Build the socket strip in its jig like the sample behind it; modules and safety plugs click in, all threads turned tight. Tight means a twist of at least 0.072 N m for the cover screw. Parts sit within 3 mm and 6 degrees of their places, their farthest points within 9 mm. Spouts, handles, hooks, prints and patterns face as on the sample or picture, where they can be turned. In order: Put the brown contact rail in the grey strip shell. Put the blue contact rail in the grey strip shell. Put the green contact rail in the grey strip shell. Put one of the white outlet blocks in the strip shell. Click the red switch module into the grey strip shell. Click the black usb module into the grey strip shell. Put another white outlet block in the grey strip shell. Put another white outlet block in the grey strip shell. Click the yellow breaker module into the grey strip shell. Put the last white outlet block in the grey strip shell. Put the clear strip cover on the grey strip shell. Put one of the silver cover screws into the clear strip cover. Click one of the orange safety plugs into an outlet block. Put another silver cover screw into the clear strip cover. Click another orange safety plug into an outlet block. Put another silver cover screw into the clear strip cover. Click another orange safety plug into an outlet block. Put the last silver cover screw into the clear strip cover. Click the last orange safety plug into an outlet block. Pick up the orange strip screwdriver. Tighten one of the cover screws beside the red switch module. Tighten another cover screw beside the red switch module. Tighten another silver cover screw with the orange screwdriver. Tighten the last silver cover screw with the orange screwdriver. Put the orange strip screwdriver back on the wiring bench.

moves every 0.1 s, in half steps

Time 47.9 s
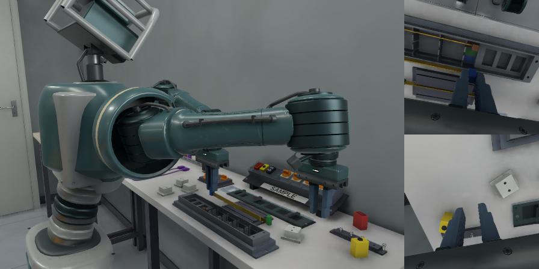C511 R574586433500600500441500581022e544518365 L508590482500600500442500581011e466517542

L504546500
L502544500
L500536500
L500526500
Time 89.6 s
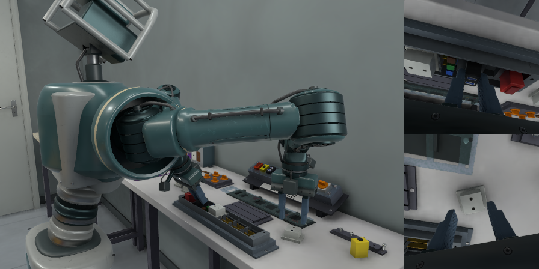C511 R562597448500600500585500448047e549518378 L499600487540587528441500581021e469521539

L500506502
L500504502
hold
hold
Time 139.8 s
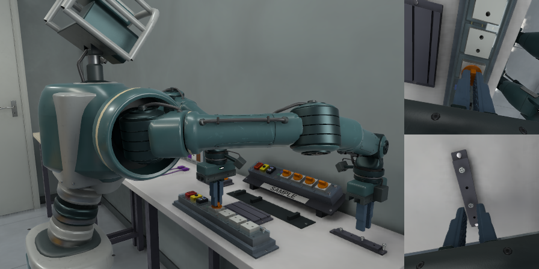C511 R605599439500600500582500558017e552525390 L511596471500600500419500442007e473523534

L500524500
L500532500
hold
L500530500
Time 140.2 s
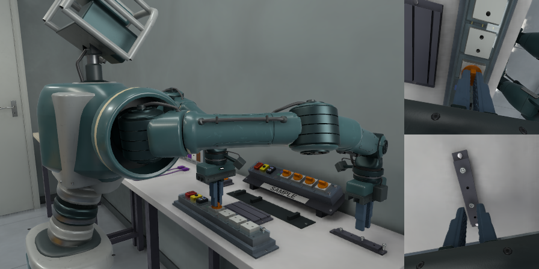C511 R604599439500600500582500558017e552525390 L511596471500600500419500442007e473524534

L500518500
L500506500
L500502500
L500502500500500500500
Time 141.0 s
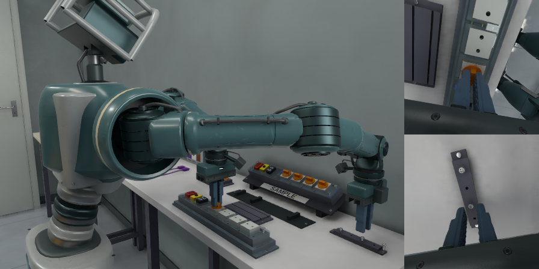C511 R605601439500600500582500558017e552525390 L511596471500600500419500442007e473524534

R500536496
R500530498
R500520500
hold
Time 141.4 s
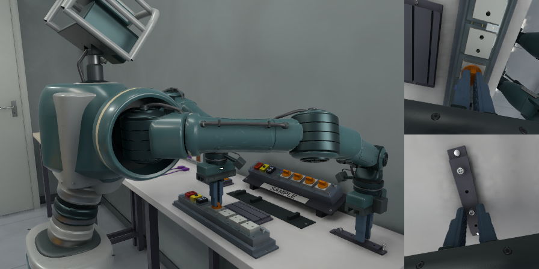C511 R605606438500600500582500557017e552528390 L511596471500600500419500442007e473524534

hold
hold
R500500500500500500483 L500502500500500500511
hold
hold
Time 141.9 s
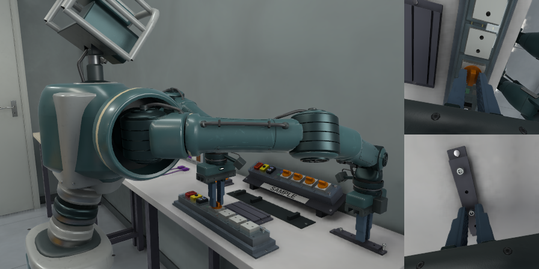C511 R605606438500600500582500557009e552528390 L511597471500600500419500442018e473524534

hold
hold
hold
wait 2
R498482500 L500486500
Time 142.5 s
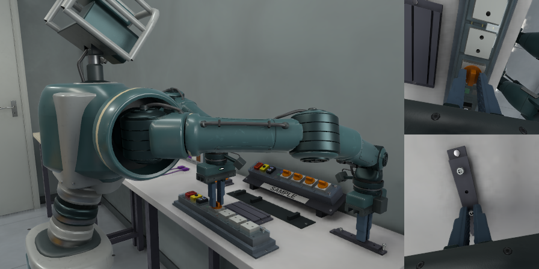C511 R604606438500600500582500557008e552528390 L511596471500600500419500442018e473524534

R494460499 L500470502
R486432498 L501456512
R471416497 L503452528
R445418497 L507464560
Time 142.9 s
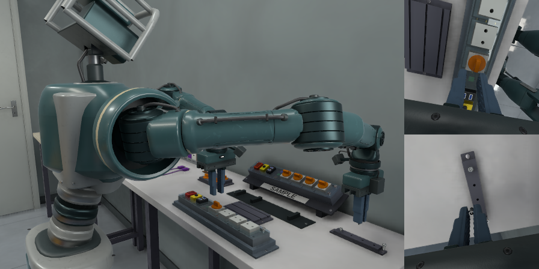C511 R600591438500600500582500557008e551522385 L511587476500600500419500442018e471519536

R421432493 L513480589
R402460492e476472436 L514492603500502500500
R390484493 L515498605
R384500492 L515500607
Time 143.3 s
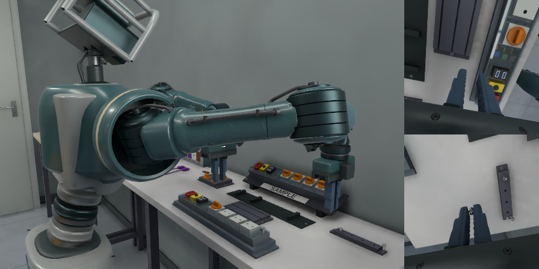C511 R579583436500600500582499557008e546516372 L514586497500600500418500442018e462519547

R384502492 L517500607
R384502492 L517500605500502500500e460496533
R384502492 L516500603e463500529
R382504490 L517498605e469504524
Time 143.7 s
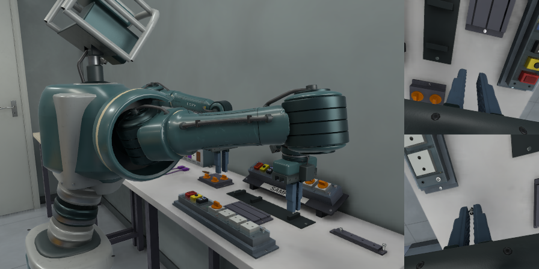C511 R555584434500600500582499557008e542517362 L517586520500600499418500443018e453519555

R386510492 L515500605e474506519
R400528492 L517498605
R417548494 L517500605500502500500
R445550497 L517504605
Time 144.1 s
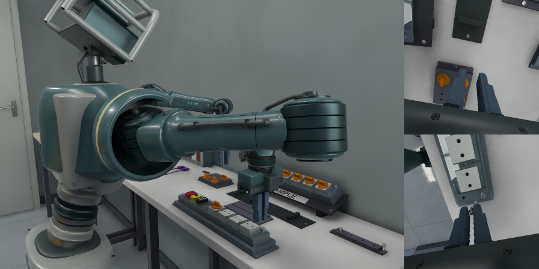C511 R535590433500600500582500557008e541519359 L519586542500600499417500444018e447521558

R472540499 L516512601
R490524499 L515530587
L510548567
R500502500 L507548543
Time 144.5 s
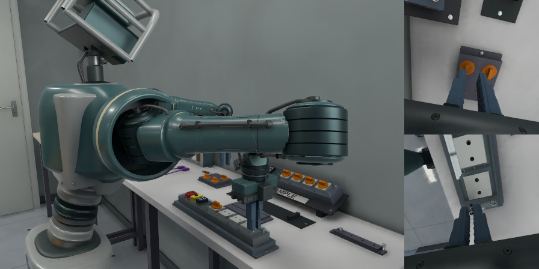C511 R533595432500600500582500557008e542521360 L521593559499600499417499444018e448525559

L505538522
L503520508
hold
hold
hold
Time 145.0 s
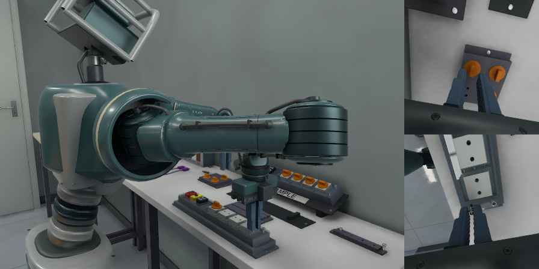C511 R533595432500600500582500557008e542521360 L522597561500600500417500444018e448528558

hold
hold
R500504500
R500508498502498498500
R500510498
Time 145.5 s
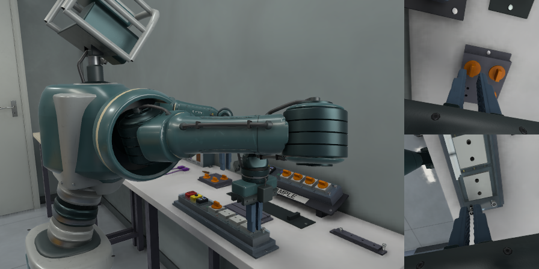C511 R533596432501600501582499558008e542521360 L522597561500600500417500444018e448528558

R500510500500500500500e502496500
R500508500e503494506
R500506500 L500502500
R500506500
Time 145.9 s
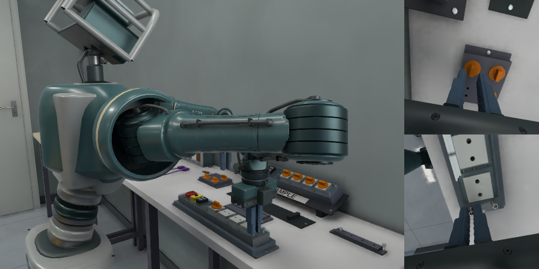C511 R533597432500600500582499557008e542521361 L522597561500600500417500444018e448528558

R500506500
R500508500
R500510500
hold
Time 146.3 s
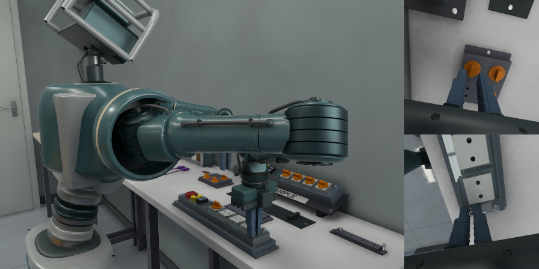C511 R533599432500600500582500557008e542521361 L522597561500600500417500444018e448528558

R500500500
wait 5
L496510502500494500500
L495520505500488500500
L495532505500490500500
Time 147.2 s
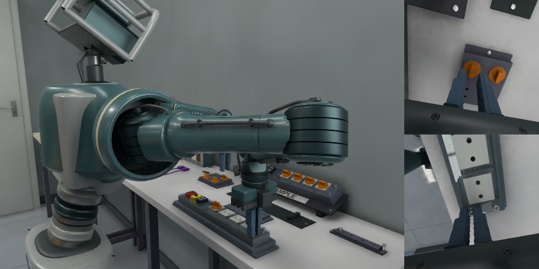C511 R533599432500600500582500557008e542521361 L521599562500600500420500441018e448529559

L496538502500494500500
L498534500
L500524500
L500512500
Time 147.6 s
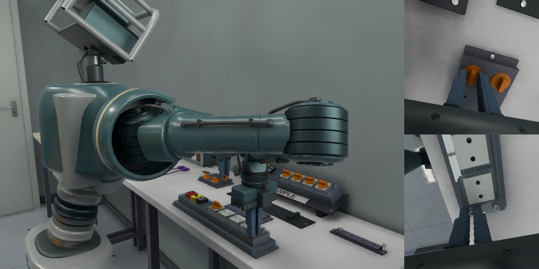C511 R533599432500600500582500557008e542521361 L521606562500600500421500439018e448532558

hold
hold
R500500500500500500510 L500500500500500500482
R500500500500500500509
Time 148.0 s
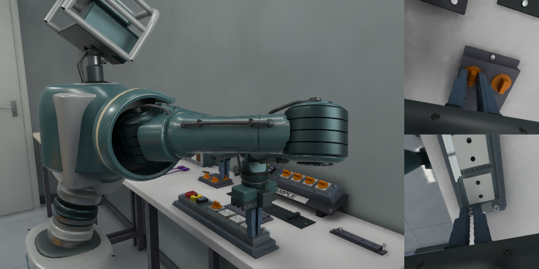C511 R533599432500600500582500557012e542521361 L521606562500600500421500439011e448532558

hold
hold
hold
hold
R500486500 L500484500
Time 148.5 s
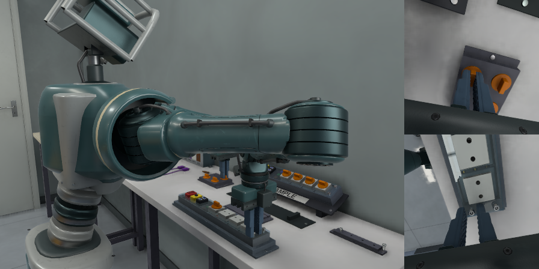C511 R533598432500600500582500557017e542521361 L521606562500600500421500439007e448532558

R502468500 L500464498
R512450499 L499440490
R528444499 L497424478
R560456499 L497414460
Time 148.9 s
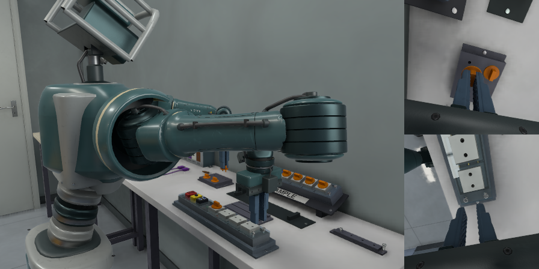C511 R537588432500600501582499557017e541519359 L521593559500600500421500439007e447527559

R590474497 L495420440
R608490495 L494444418500502502500
R612498497e508492513 L494470402
R612500497 L493490394
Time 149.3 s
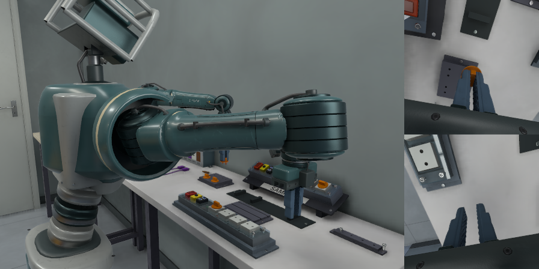C511 R560586432500600500582500557017e541519359 L520582541500600500421500439007e447520558

R610500497 L495500392500502500500
R610500497 L495502392
R610500497 L495502392e533486474
R610500497 L493502392e537486469
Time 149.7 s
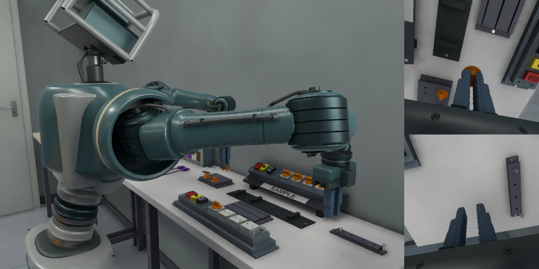C511 R583586431499600500582500557017e545518366 L519582518500600501420500440007e453518554

R612502497 L493502390e542494465
R610508497 L495500392498502500500
R606516497 L495502392
R588538497 L495502392500502500500
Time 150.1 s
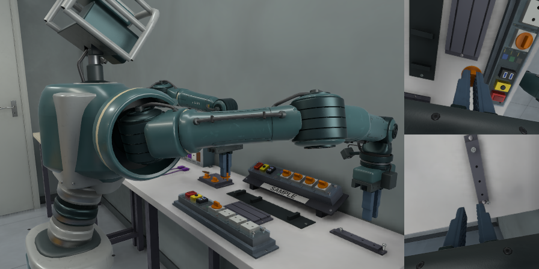C511 R606588430499600501582500557017e549519380 L519582494500600500420500441007e463517546

R568558500 L495500390
R544558499 L495502392
R524544499 L493506394
R508524501 L495522406
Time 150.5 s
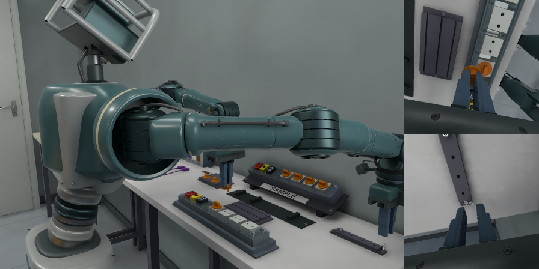C511 R614598430500600500582500557017e552526390 L518583471500600500419500441007e473517533

L497538422500502500500
L498544450
L499536474
R500500500 L499520492
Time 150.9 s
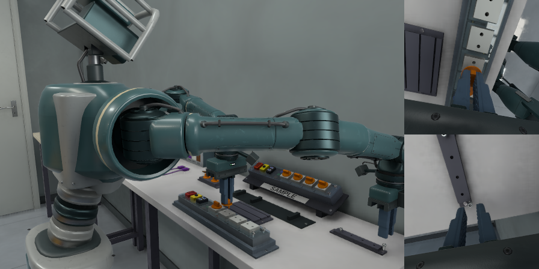C511 R614599430500600500582500557017e552527391 L518591462500600501419500442007e478521524

L500508498
hold
hold
L500510500
L502520498
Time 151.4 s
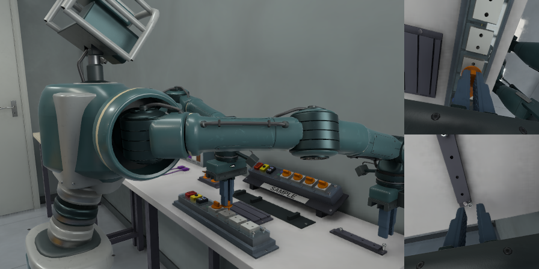C511 R614599430500600500582500557017e552527391 L518592462500600500419500442007e479522524

L502524498
L500522500
L500522500
L500520500
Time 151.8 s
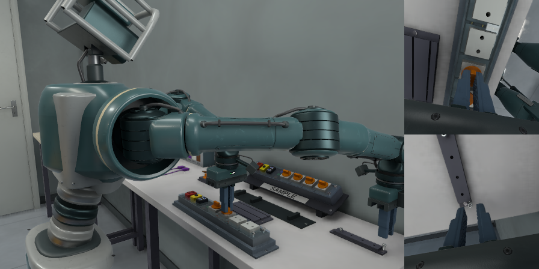C511 R614599430500600500582500557017e552527391 L518597462500600500419500442007e479525523

L500524500
L500530500
L500532500
L500528500
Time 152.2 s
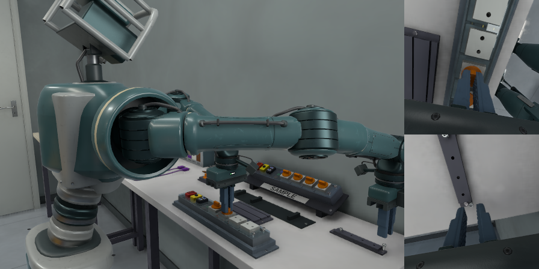C511 R614599430500600500582499557017e552527391 L518597462501600500419501442007e479525523

L500516500
L500506500
L500502500
hold
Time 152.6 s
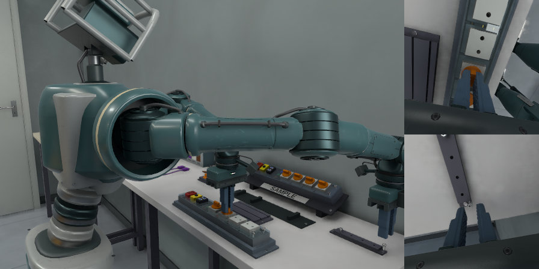C511 R614599430500600500582500557017e552527391 L518597462500600500419500442007e479525523

hold
hold
R500516498
R498532496
R498538496 L500502500500500500500
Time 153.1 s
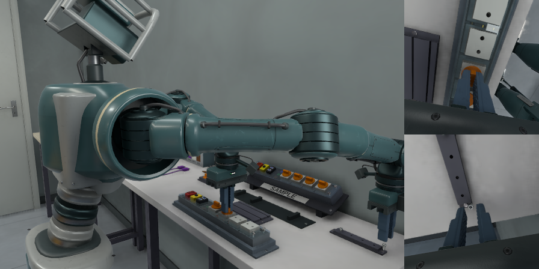C511 R614602430500600500582500557017e552528391 L518597462500600500419500442007e479525523

R498532498
R500518500
hold
hold
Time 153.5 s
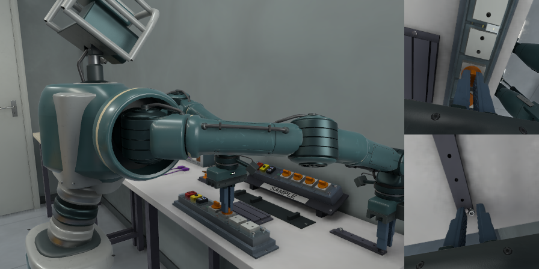C511 R614606429500600500582500557017e552531391 L518597462500600500419500442007e479525523

hold
R500500500500500500483 L500502500500500500540
L500502500500500500540
L500502500500500500540
L500500500500500500532
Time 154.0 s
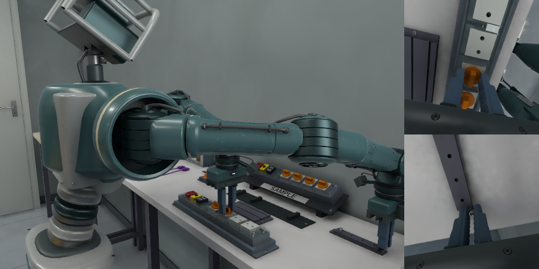C511 R614606429500600500582500557008e552531391 L518597462500600500419500442027e479525523

hold
hold
hold
hold
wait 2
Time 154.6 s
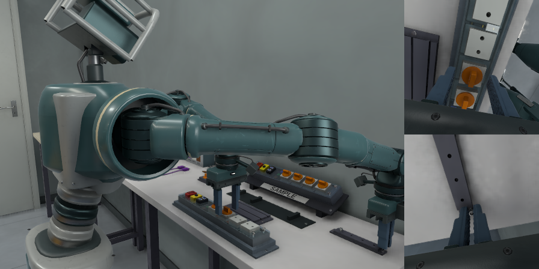C511 R614606429500600500582500557008e552531391 L518597462500600500419500442050e479525523

L500484500
L498468502
L492452517500498500500
R500498500 L482450536500494500500
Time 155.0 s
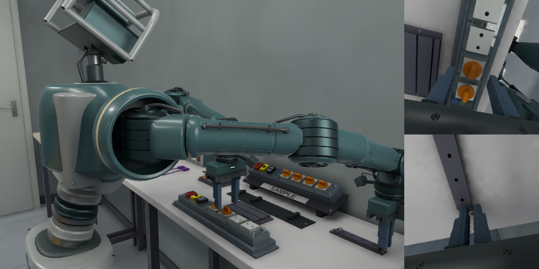C511 R614606429500600500582500557008e552531391 L517591463500600500419500441050e478522525

R498482502 L471462564500484500500
R496460502 L460482583500474500500
R487434508 L458494586500466500500
R476416515e495448478 L463498579500462500500e447486565
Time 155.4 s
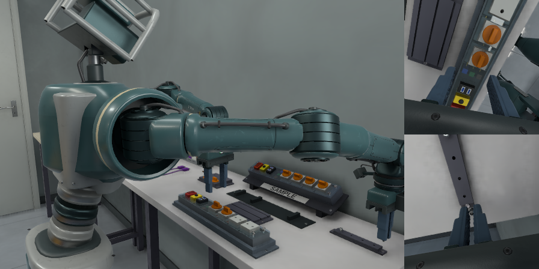C511 R612598430500600500582499557008e552526389 L510586478501600500430500428050e468518540

R455416528 L466500573500462502500
R435432542 L466500573500462502500
R418460552 L466500573500460500500
R406484560 L468500570500460500500
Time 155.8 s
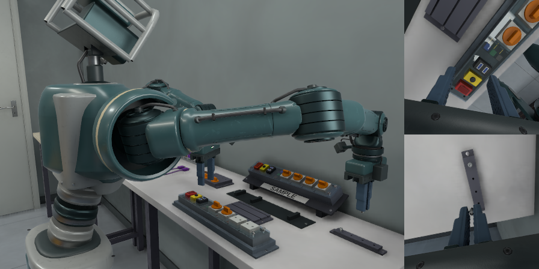C511 R600584438501600500582499557008e550517383 L502586493500600499454500411050e456516551

R403498562 L468502570500460500500
R403500562 L468500570502460500500
R403500562 L466500573500460500500
R403500562e503484528 L466500573500462502500
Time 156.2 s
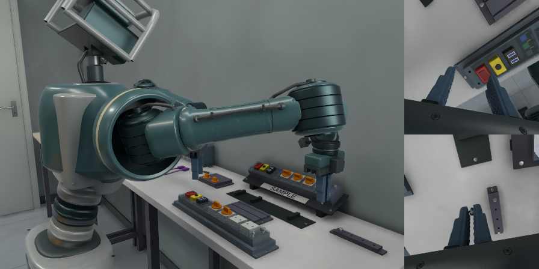C511 R579584451501600500582499557008e550515383 L495586508501600500482500402050e443516560

R403500564e504484536 L466502573500462502500
R405502562e503482542 L468500570500460500500
R404502560e504488546 L468500570500460500500
R405500562e502490554 L466500571500460500500
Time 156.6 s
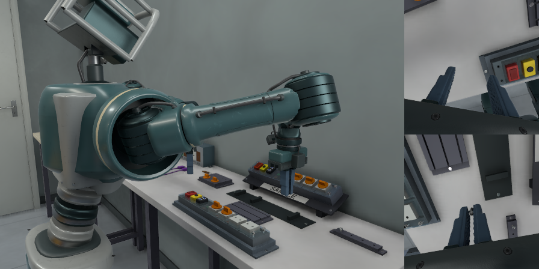C511 R559584464500600500582499557008e550511392 L488586523500600499511499401050e427517566

R403500564e500486564 L466500571502460500500
R403500562e497488573 L466500571500462500500
R403500562500500500500 L468498572500462500500
R405500562 L468500572500460500500
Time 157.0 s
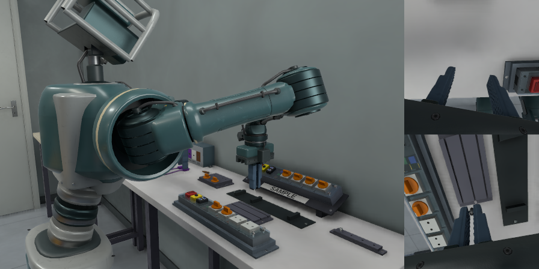C511 R538584478501600500582499557008e549509406 L480586538500600500538499408050e413518569

R405500562 L466500571500460500500e442502501
R405500562 L466500571500460500500
R405502562 L468498570500460500500
R405502564 L468500572500460500500
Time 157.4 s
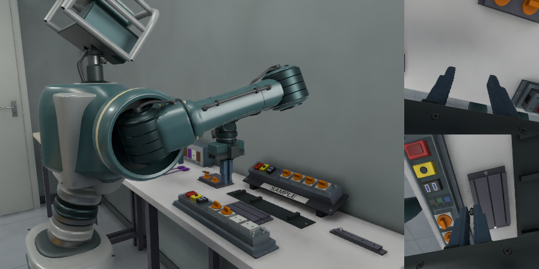C511 R517584490501600500582500557008e545508424 L473586553500600500564500423050e400520569

R405502564e458494590 L468500572500460500500
R406506560 L466500571500462500500
R418526552 L466500571500462500500
R431544545 L468500570500460500500
